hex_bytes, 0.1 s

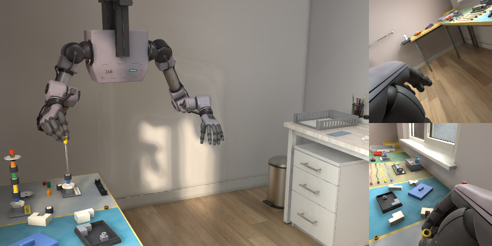R -451 392 1477, 48 85 -23, -37 -4 -93, 8, tips 15 33 124, 21 57 126, 5 55 126, -12 41 60, -27 39 55. L 106 517 1853, -7 96 -26, -38 22 90, 96, tips 15 12 123, 26 -105 124, 5 -106 125, -16 -106 122, -40 -102 103. Base. Camera 1379, 0 22 97, 100 0 0

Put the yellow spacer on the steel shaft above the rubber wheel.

7997FA8AD800800800FFF800800800800800800800800800800800800800800800800800800800800800000800800800800800800800800800800800800800800800800800800
